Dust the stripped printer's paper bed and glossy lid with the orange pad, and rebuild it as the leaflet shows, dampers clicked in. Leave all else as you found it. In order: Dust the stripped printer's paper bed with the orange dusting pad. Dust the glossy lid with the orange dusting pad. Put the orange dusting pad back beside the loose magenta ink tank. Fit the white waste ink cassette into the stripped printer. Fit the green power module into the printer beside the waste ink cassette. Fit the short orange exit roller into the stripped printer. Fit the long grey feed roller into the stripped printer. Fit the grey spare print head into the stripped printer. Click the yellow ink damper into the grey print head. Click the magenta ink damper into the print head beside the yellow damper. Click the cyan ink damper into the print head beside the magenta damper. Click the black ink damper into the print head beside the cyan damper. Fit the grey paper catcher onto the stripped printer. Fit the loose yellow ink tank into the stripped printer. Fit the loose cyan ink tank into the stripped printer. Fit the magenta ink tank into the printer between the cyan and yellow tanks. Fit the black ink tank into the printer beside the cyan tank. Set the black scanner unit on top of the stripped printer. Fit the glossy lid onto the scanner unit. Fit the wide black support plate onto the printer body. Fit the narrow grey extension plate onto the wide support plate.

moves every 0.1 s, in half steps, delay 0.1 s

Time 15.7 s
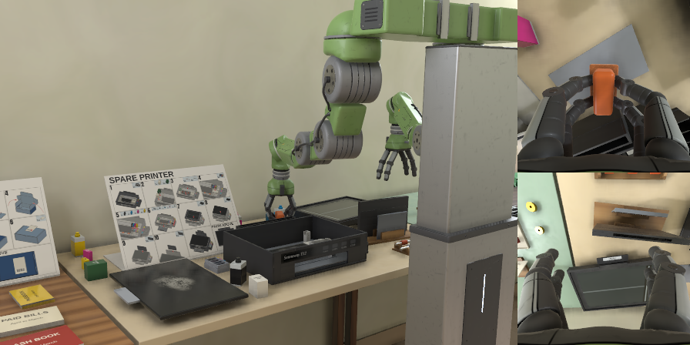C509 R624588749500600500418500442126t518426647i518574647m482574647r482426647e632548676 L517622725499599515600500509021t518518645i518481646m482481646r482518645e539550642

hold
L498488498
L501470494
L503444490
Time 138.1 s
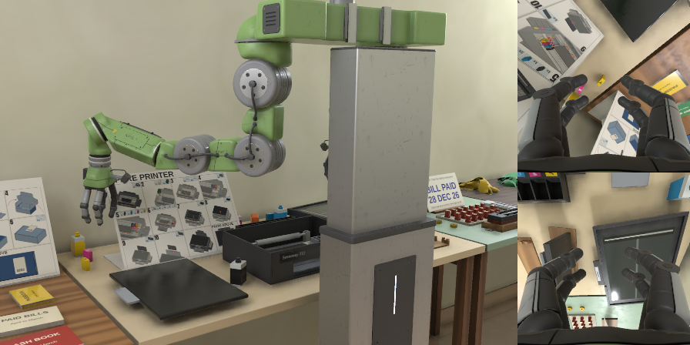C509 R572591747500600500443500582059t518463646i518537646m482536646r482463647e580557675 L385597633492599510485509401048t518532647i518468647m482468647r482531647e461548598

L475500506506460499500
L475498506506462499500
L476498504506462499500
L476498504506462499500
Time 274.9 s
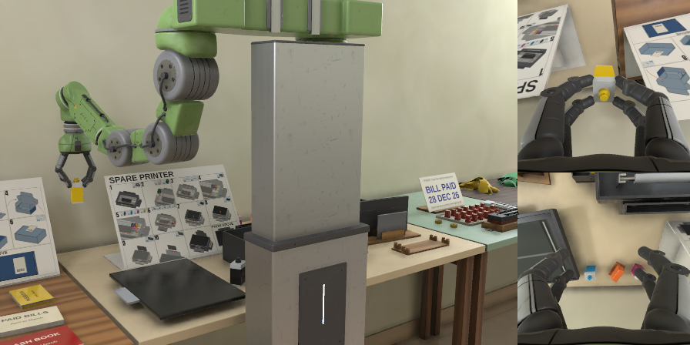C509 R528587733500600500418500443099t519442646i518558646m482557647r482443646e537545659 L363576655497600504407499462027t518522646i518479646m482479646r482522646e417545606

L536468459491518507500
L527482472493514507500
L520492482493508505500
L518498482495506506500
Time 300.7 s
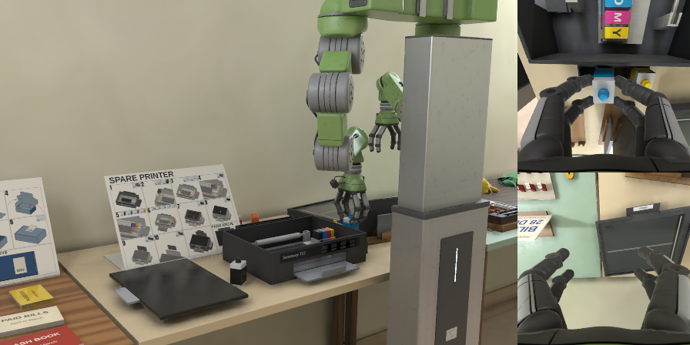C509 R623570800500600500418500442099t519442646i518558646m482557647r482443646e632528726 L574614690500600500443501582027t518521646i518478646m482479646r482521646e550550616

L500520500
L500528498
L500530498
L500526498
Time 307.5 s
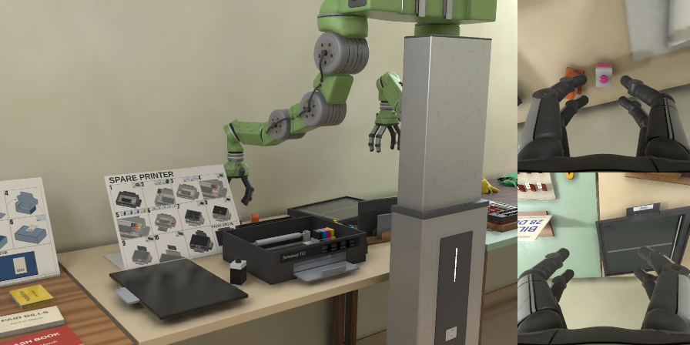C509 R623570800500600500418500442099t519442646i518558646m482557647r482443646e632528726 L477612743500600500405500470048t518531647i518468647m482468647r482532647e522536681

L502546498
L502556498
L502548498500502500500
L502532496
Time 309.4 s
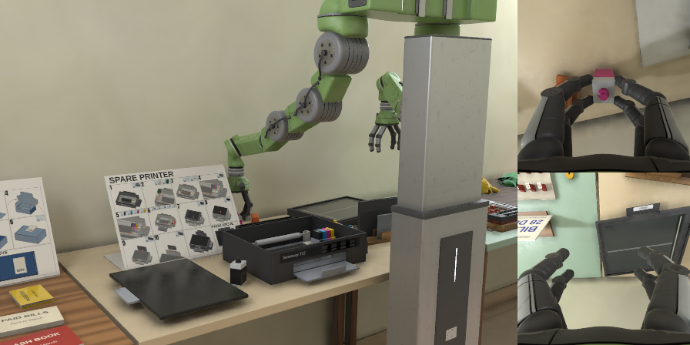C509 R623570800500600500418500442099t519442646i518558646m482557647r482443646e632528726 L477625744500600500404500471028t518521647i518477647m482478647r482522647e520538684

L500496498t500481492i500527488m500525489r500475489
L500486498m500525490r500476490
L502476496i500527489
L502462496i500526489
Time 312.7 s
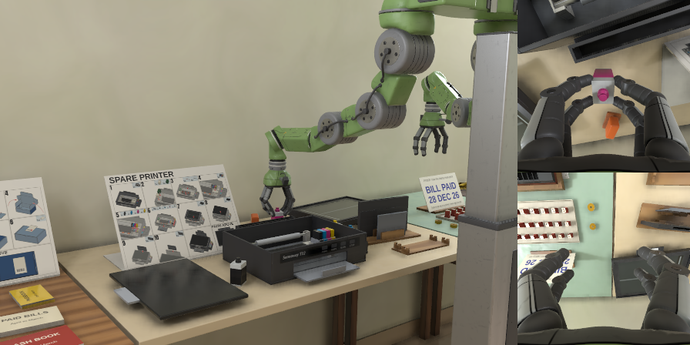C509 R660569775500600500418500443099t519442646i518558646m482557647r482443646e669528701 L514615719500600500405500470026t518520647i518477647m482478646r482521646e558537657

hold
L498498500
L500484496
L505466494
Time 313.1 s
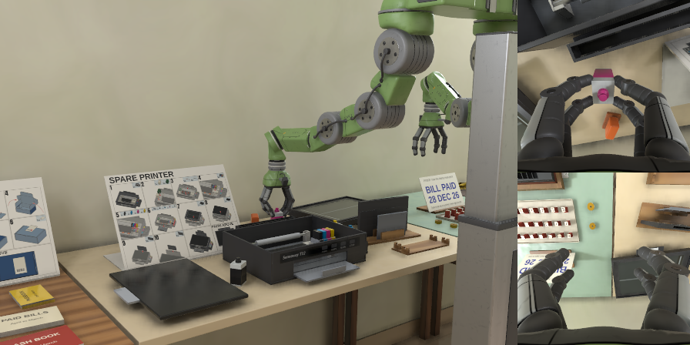C509 R659570775500600500418500443099t519442646i518558646m482557647r482443646e668528701 L514615719500600500405500470026t518520647i518477647m482478646r482521646e558536657

L511440493500506500500
L519424492500512500500
L536424485500524500500
L550436479500534500500
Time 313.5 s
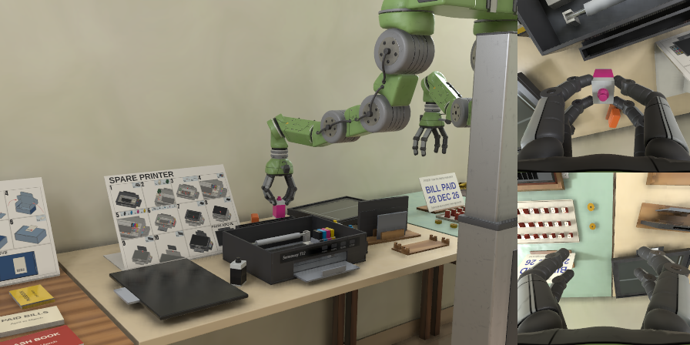C509 R660570775500600500418500443099t519442646i518558646m482557647r482443646e669528701 L516603718500600500403500475026t518520647i518477647m482478646r482521646e560535655

L559456475498540498500
L561474475498540498500
L561488473498542498500
L561496473498542500500
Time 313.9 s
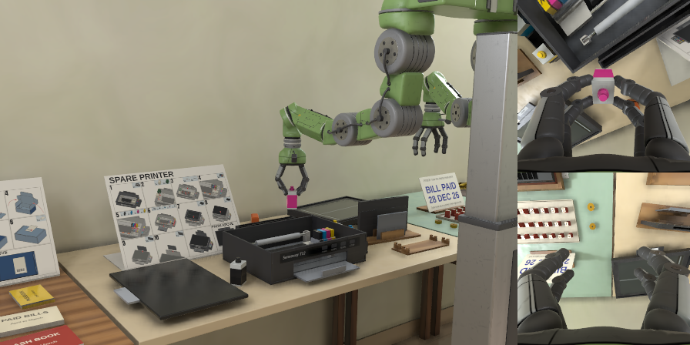C509 R660570775500600500418500443099t519442646i518558646m482557647r482443646e669528701 L528595713500600500400500502026t518520647i518477647m482478646r482521646e567537648

L559498475498542500500
L561500475498540498500
L561500475500540498500
L561500473500540498500
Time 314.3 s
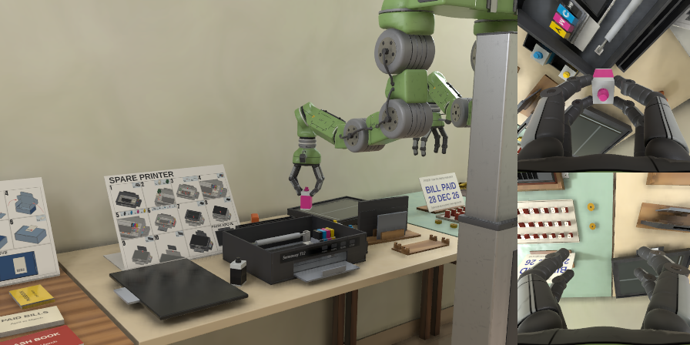C509 R660570775500600500418500443099t519442646i518558646m482557647r482443646e668528701 L540595709500600499405500531026t518520647i518477647m482478646r482521646e575540641

L559498475498542500500
L559498475498540500500
L559502475498540498500
L559506473498540498500
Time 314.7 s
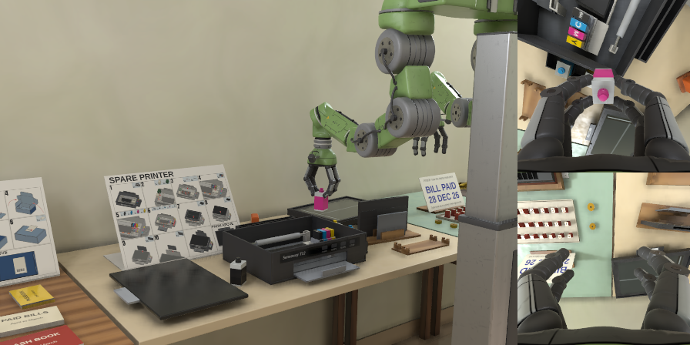C509 R660570775500600500418500443099t519442646i518558646m482557647r482443646e668528701 L554595703499600499420500560026t518520647i518477647m482478646r482521646e582543633

L559512475500540498500
L559520475500540498500
L550532479500534498500
L536540483500526500500
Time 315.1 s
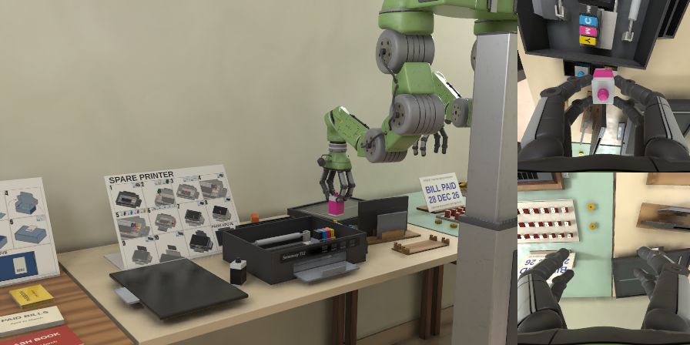C509 R660570775500600500418500443099t519442646i518558646m482557647r482443646e668528701 L564598699500600499437501578026t518520647i518477647m482478646r482521646e586546627

L521538490500514500500
L509530495
L500518498
L500510496
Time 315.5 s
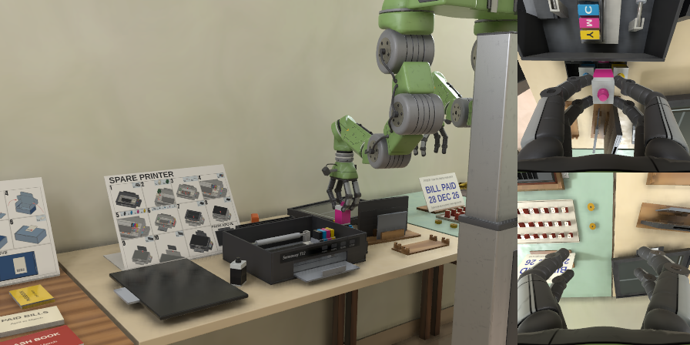C509 R660570775500600500418500443099t519442646i518558646m482557647r482443646e668528701 L568606698500600499444501583026t518520647i518477647m482478646r482521646e588550624

L500502498500500500500
hold
hold
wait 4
L502508498
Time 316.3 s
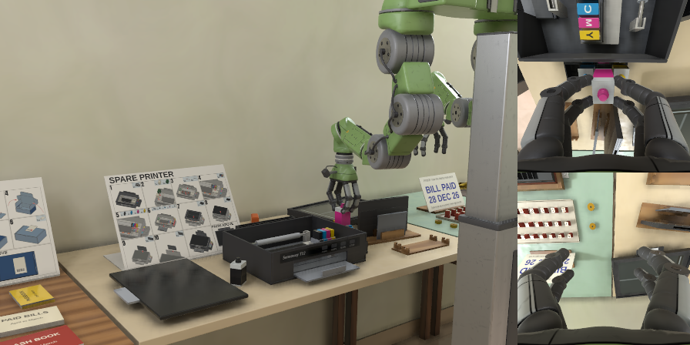C509 R660570775500600500418500443099t519442646i518558646m482557647r482443646e668528701 L568606698500600499444501583026t518520647i518477647m482478646r482521646e588550624

L502518498502502498500
L502534498
L500542498
L500540498
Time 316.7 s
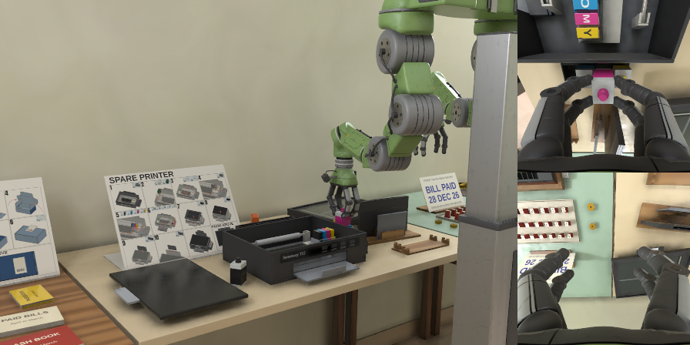C509 R660570775500600500418500443099t519442646i518558646m482557647r482443646e668528701 L568611698500600499445501583026t518520647i518477647m482478646r482521646e588551624

L500530498
L500522498
L500518496
L500512496
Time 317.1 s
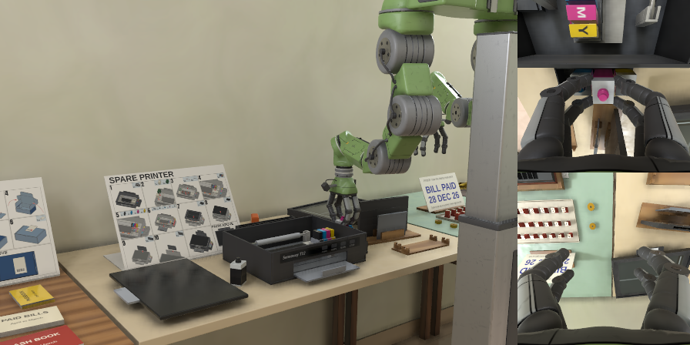C509 R660570775500600500418500443099t519442646i518558646m482557647r482443646e668528701 L568618698500600499445501583026t518520647i518477647m482478646r482521646e588553624

L500506498
L500502498
hold
hold
Lt500491497i500514496m500513496r500488496
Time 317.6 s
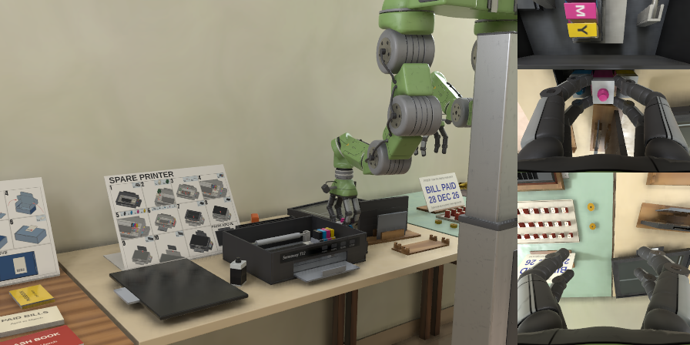C509 R660570775500600500418500443099t519442646i518558646m482557647r482443646e668528701 L568619698500600499445501583026t518520646i518477647m482478646r482521646e588554624

Lt500501500i500501500m500501500r500499500
Li500499500m500499500r500501500
Lt500501500i500498500m500499500r500501500
Lt500501500i500498500m500498500r500502500
Lt500502500i500498500m500498500r500503500
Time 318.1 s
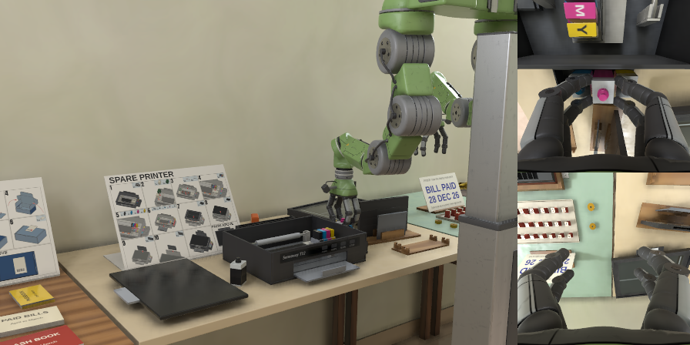C509 R660570775500600500418500443099t519442646i518558646m482557647r482443646e668528701 L568619698500600500445500583031t518522647i518475647m482476647r482523646e588554624

L500504496t500510500i500492500m500491500r500509500
Lt500512500i500490500m500490500r500511500
Lt500511500i500490500m500489500r500511500
Lt500507500i500492500m500492500r500508500
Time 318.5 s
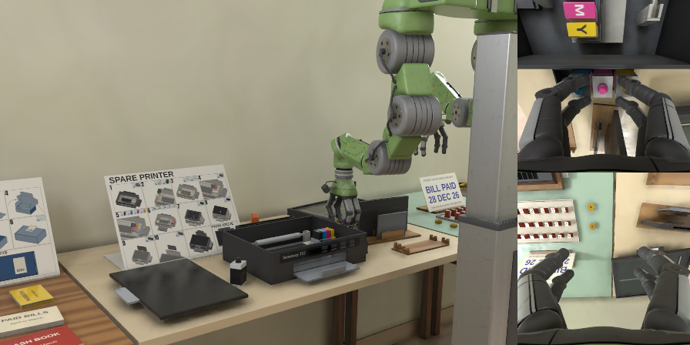C509 R660570775500600500418500443099t519442646i518558646m482557647r482443646e668528701 L568619698500600500445500583047t518532647i518469646m482469646r482530646e588554624

Lt500501500r500506500
Lt500498500i500503500m500503500r500498500
Lt500490498i500515498m500515498r500486498
Lt500483496i500525494m500525494r500476494
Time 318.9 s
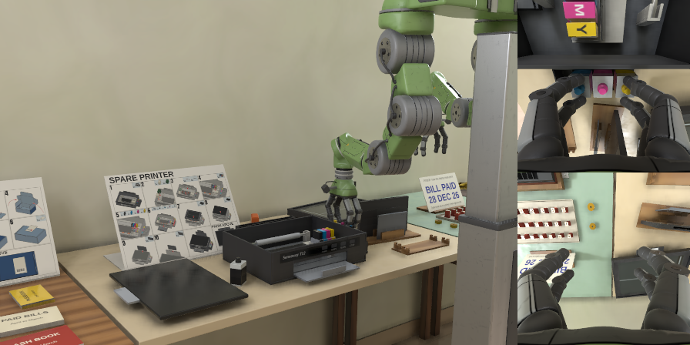C509 R660570775500600500418500443099t519442646i518558646m482557647r482443646e668528701 L568619698500600500445500583054t518535647i518465646m482465646r482535646e588554624

Lt500481496i500525493m500525493r500474493
Lt500506502i500491502m500491502r500509503
Li500482505
L498498498
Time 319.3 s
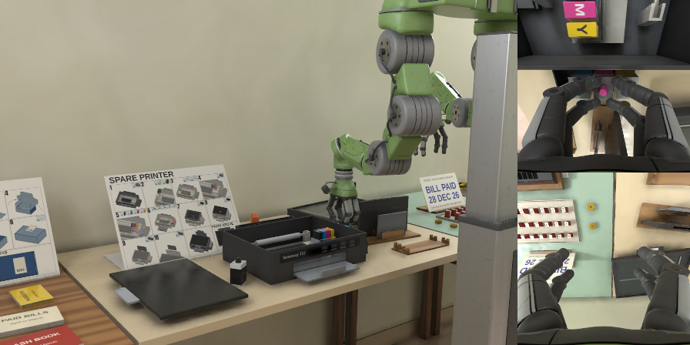C509 R660570775500600500418500443099t519442646i518558646m482557647r482443646e668528701 L568620698500600500445501583017t518519644i518486642m482486642r482514642e588554623

Lt500513503r500510502
Lt501510502i500496501r500510502
Li500499500r500511501
L498504498t500502500
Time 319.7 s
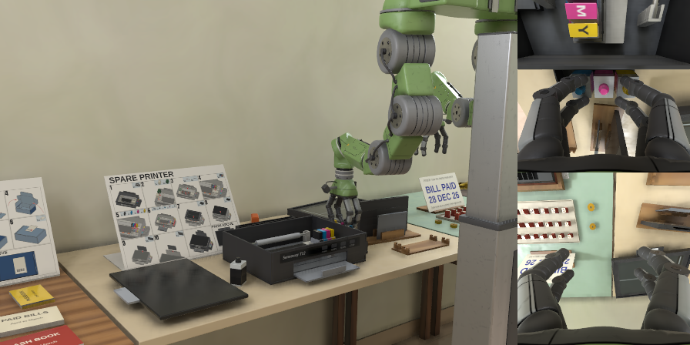C509 R660570775500600500418500443099t519442646i518558646m482557647r482443646e668528701 L568619698500600500445500583050t519534647i518468647m482469646r482529646e588554624

L500502496t500501500i500499500m500499501
L500492496i500499500r500504501
L500478496t500499500i500502500m500501500r500501501
L500460498t500492498i500510498m500510498r500489498
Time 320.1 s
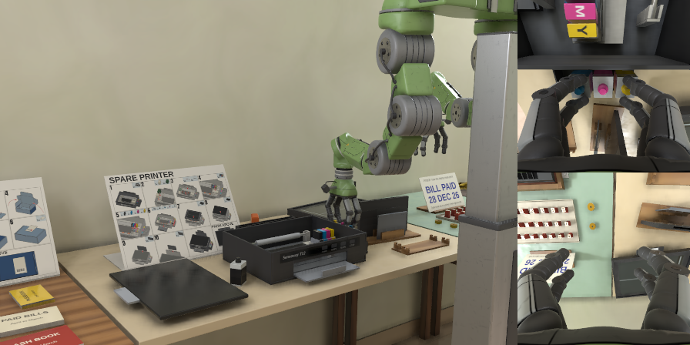C509 R660570775500600500418500443099t519442646i518558646m482557647r482443646e668528701 L568619698500600499445501583051t519535647i518468646m482468647r482535647e588554623

L498454498t500485496i500519495m500519495r500479495
L492462495t500498500i500500501m500500499r500497500
L483476492500498500500t500505502i500491502m500491502r500507502
L459484484500494500500
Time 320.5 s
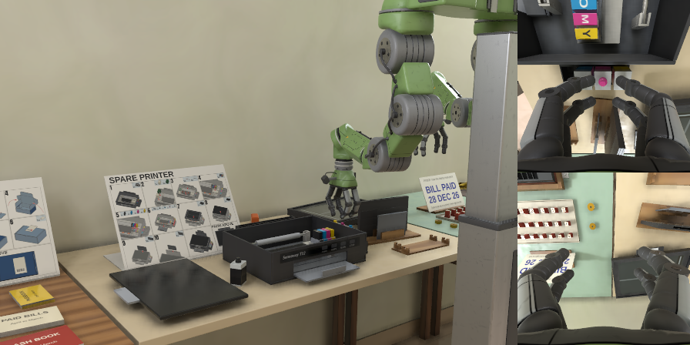C509 R660570775500600500418500443099t519442646i518558646m482557647r482443646e668528701 L567610697500600500445500583034t519527645i518477645m482478644r482524645e588551623

L434488476500490500500
L411492468500486500500t500501500r500502500
L397496464500484500500
L389498462500484500500m500499500
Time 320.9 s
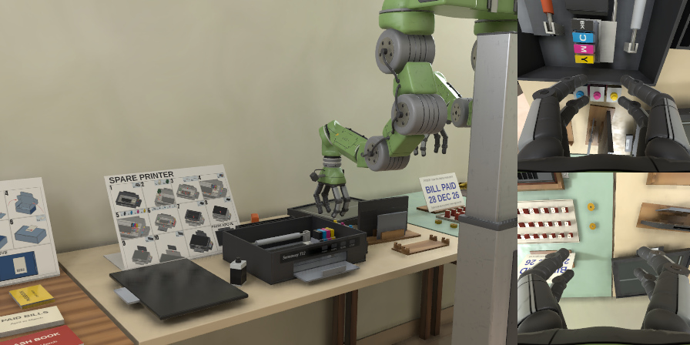C509 R660570775500600500418500443099t519442646i518558646m482557647r482443646e668528701 L553608693501600500438500579047t519532647i518469646m482469647r482532647e584551623

L389498460500484502500
L392498456500484502500
Re500498502 L394500452500484502500e463506511
L399500444500482502500
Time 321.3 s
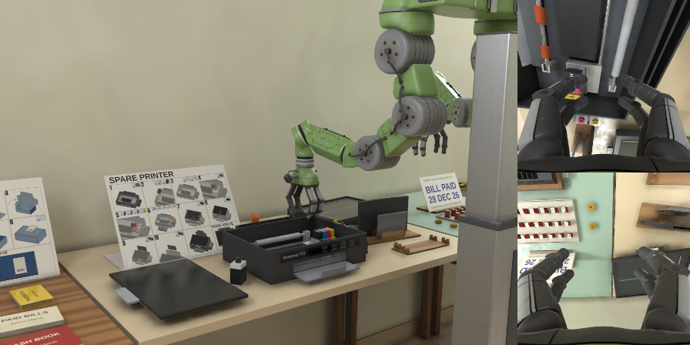C509 R660570775500600500418500443099t519442646i518558646m482557647r482443646e668528701 L530608685501600500430501571047t519532647i518468646m482468647r482532647e577551625

L403500437500482502500
L410498425500482502500
L417500416500482502500
L428498409500482502500
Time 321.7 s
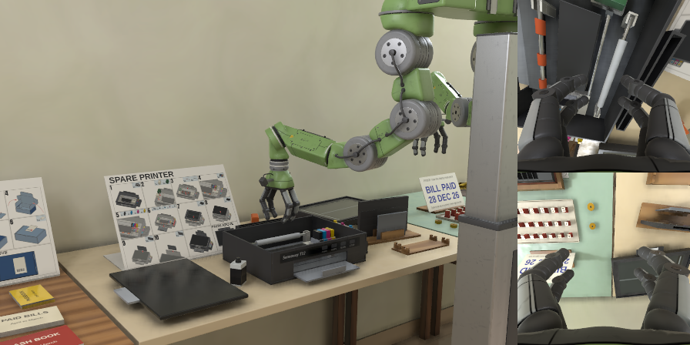C509 R660570775500600500418500443099t519442646i518558646m482557647r482443646e668528701 L511608672501600500421501562047t519532647i518468646m482468647r482532647e571551624

L437500404498482502500
L447500397498484502500
L454500393500484502500
L460500390500484502500
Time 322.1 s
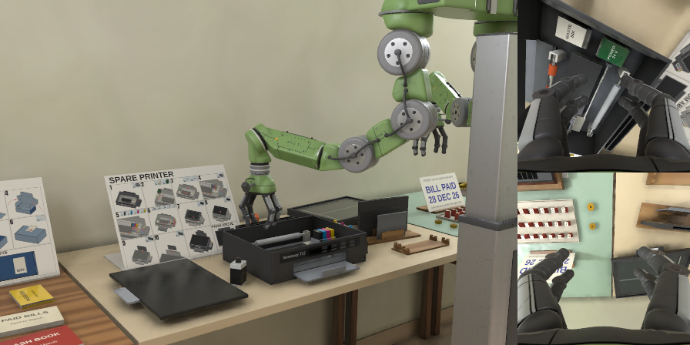C509 R660570775500600500418500443099t519442646i518558646m482557647r482443646e668528701 L498608652501600500414500552047t519532647i518468646m482468647r482532647e567551619

L464500388498484500500
L468500389498484500500
L468502393500484502500
L472508407500486502500
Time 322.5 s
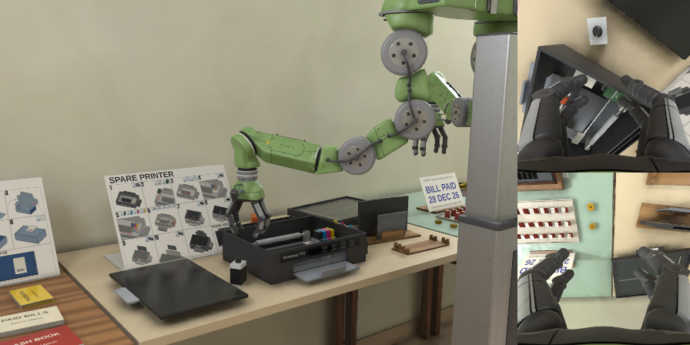C509 R660570775500600500418500443099t519442646i518558646m482557647r482443646e668528701 L490609629501600501409500542047t519532647i518468646m482468647r482532647e565551613

L479510424498488500500
L487510449
L493510471498496502500
L497508488
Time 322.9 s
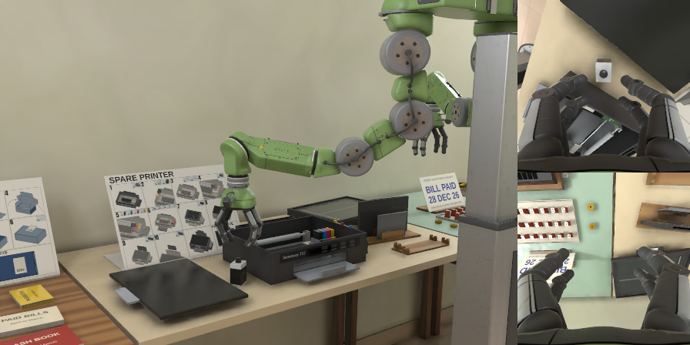C509 R659570775500600500418500443099t519442646i518558646m482557647r482443646e668528701 L486611616501600500406501535047t519532647i518468646m482468647r482532647e562551610

L500506496
L502502498500500500500
hold
hold
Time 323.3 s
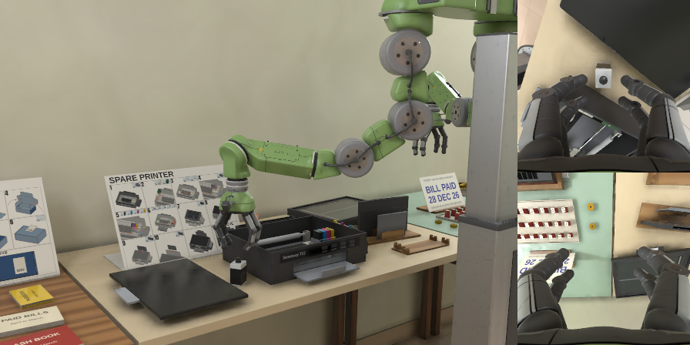C509 R659570775500600500418500443099t519442646i518558646m482557647r482443646e668528701 L485612615500600500406500535047t519532647i518468646m482468647r482532647e562552610

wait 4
L502500500
hold
L502498500
L502498500
hold
L502502498
L502512498
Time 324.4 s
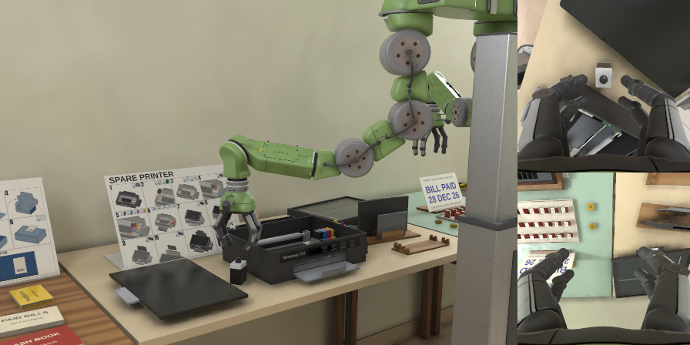C509 R659570775500600500418500443099t519442646i518558646m482557647r482443646e668528701 L486612615500600500406500535047t519532647i518468646m482468647r482532647e562552610

L504524500
L504542500
L504554500
L504548500
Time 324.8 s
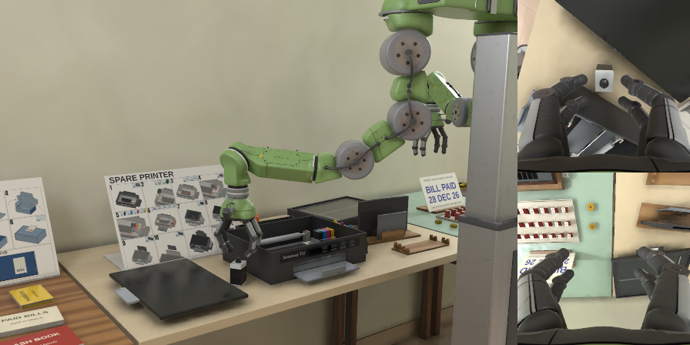C509 R660570775500600500418500443099t519442646i518558646m482557647r482443646e668528701 L486620615501600500406501535047t519532647i518468646m482468647r482532647e562554610

L502532500
L502518500
L502510498
L502502498500500502500
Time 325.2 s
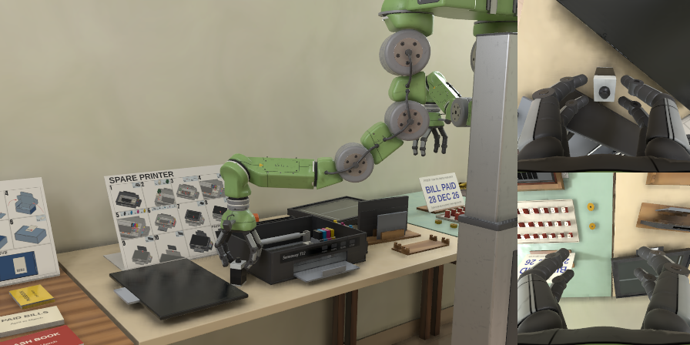C509 R659570775500600500418500443099t519442646i518558646m482557647r482443646e668528701 L486625615501600500406501535047t519532647i518468646m482468647r482532647e562555611

hold
hold
Lt500497500i500503500m500503500r500497500
Lt500491500i500508500m500509500r500491500
Lt500487500i500512500m500512500r500488500
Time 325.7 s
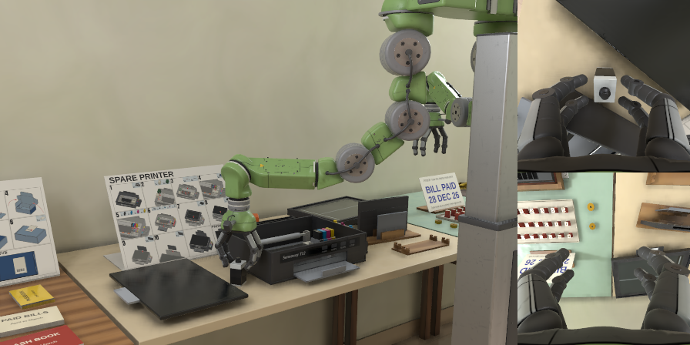C509 R660570775500600500418500443099t519442646i518558646m482557647r482443646e668528701 L486625615500600500406500535046t519531647i518469646m482468647r482532647e563555611

Lt500498500i500502500m500502500r500498500
Lt500494498i500509498m500509498r500491498
Lt500488495i500517494m500517494r500483494
Lt500482493i500525490m500526490r500474490
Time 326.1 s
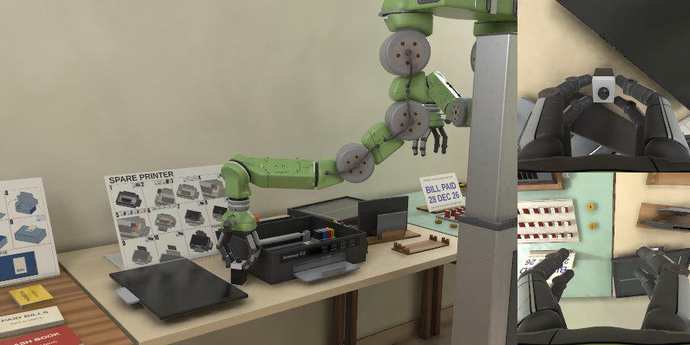C509 R659570775500600500418500443099t519442646i518558646m482557647r482443646e668528701 L486625615500600500406500535029t519522646i518477646m482478646r482523646e563555611

Lm500524490r500476490
L500496500
L500488498
L500476498
L500464498
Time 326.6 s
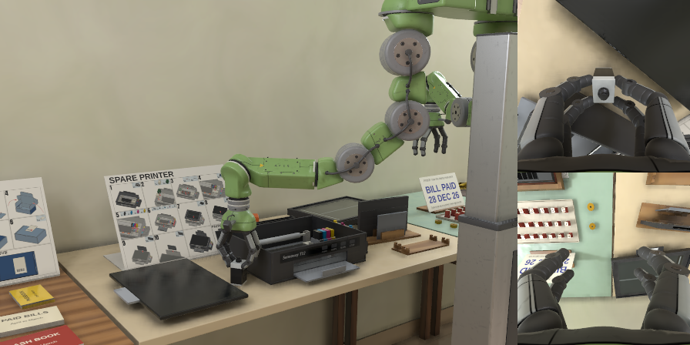C509 R659570775500600500418500443099t519442646i518558646m482557647r482443646e668528701 L486625615500600500406500535027t519521646i518478646m482479646r482522646e563555611

L502456500500502500500
L502462500
L500474498
L500486498
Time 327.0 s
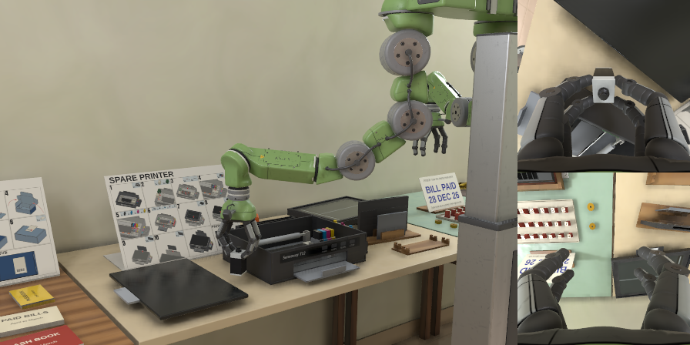C509 R660570775500600500418500443099t519442646i518558646m482557647r482443646e668528701 L486617615500600500406500535027t519521646i518478646m482479646r482522646e563553611

L500490498
hold
hold
hold
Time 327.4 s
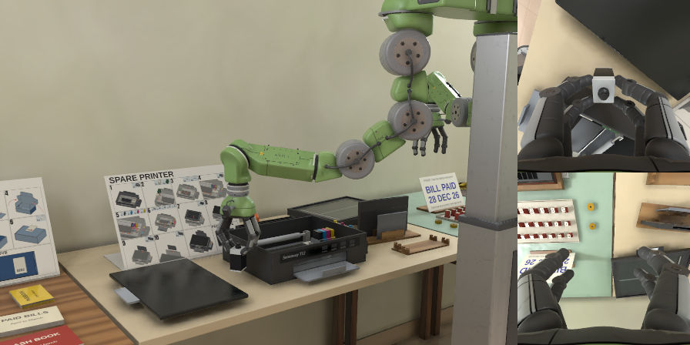C509 R659570775500600500418500443099t519442646i518558646m482557647r482443646e668528701 L486615615500600500406500535027t519521646i518478646m482479646r482522646e563553611

L502484500
L502468502
L505442512500502500500
L509422529500504500500
L515420558500506500500
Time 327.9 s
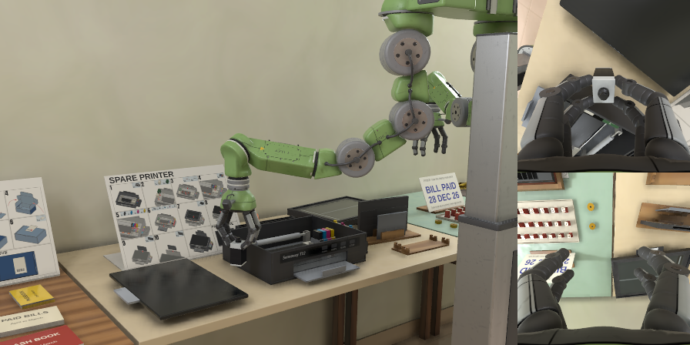C509 R659570775500600500418500443099t519442646i518558646m482557647r482443646e668528701 L486610616500600500407500536027t519521646i518478646m482479646r482522646e563551611

L520434584500510500500
L527456603500512498500
L528474611500514498500
L528488615500514500500
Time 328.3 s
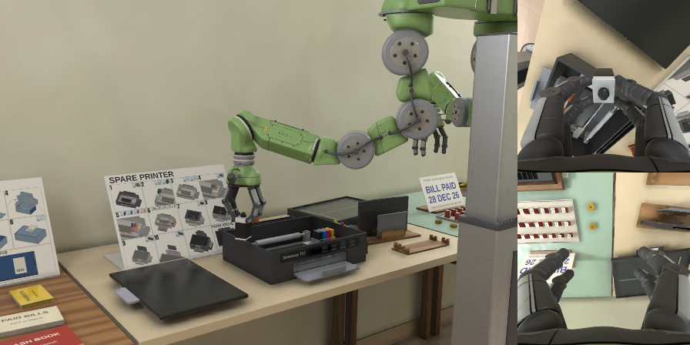C509 R660570775500600500418500443099t519442646i518558646m482557647r482443646e668528701 L491596634500600499409500542027t519521646i518478646m482479646r482522646e564546617

L528494615502514500500
L532498613502514500500
L538498610502514500500
L549498605502516500500
